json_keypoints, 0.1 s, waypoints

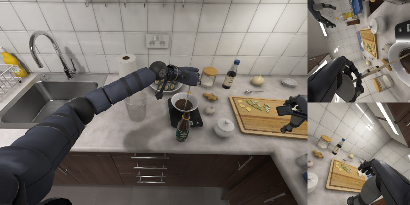R 559 -297 262, 36 -6 -93, 92 -16 37, 80, tips 15 -1 124, 21 94 125, 4 95 125, -13 95 122, -27 96 107. L 729 31 222, 86 -14 -48, 16 99 0, 0, tips 17 -37 106, 19 -54 107, 6 -44 64, -10 -42 58, -22 -42 52. Base. Head 18 45. Camera 127 27 635, 67 22 -71, 32 -95 0
{"right": {"points": [514.9, -288.7, 373.7, 512.8, -288.5, 243.7, 604.4, -304.6, 280.7], "thumb": [15.5, -0.5, 124.0], "index": [21.1, 94.4, 125.0], "middle": [4.1, 94.7, 125.2], "ring": [-12.8, 94.6, 121.9], "little": [-27.4, 96.0, 106.6]}, "left": {"points": [625.5, 48.1, 280.4, 730.7, 41.1, 222.3, 727.5, 21.4, 222.4], "thumb": [17.4, -36.9, 106.2], "index": [18.9, -54.2, 107.3], "middle": [6.3, -44.2, 64.2], "ring": [-9.7, -41.8, 57.6], "little": [-21.9, -41.5, 52.0]}, "base": [0.0, 0.0, 0.000], "head": [0.321, 0.785]}

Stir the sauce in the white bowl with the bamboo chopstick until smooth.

{"right": {"points": [515.3, -290.3, 373.0, 512.9, -289.1, 243.0, 604.4, -305.9, 279.7], "thumb": [15.4, -0.3, 124.0], "index": [21.1, 94.1, 125.3], "ring": [-12.5, 95.3, 122.0], "little": [-27.5, 95.9, 106.7]}, "left": {"points": [625.7, 46.7, 280.5, 730.9, 40.9, 222.2, 727.8, 20.8, 222.1], "thumb": [18.0, -40.3, 104.9], "index": [19.9, -51.0, 106.3], "middle": [6.3, -43.7, 64.5], "ring": [-9.9, -41.3, 58.2], "little": [-21.1, -40.3, 53.2]}, "head": [0.312, 0.783]}
